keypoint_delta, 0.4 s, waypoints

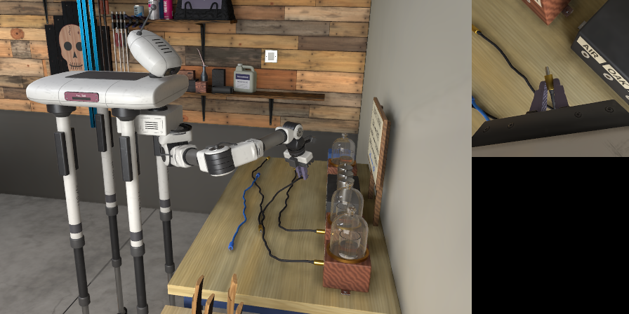R 278 650 1682, 27 92 27, 71 0 -71, 14. Base. Camera 728, 0 32 95, 100 -1 0

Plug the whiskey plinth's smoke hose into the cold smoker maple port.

R482503450528500471499500483 B500500500
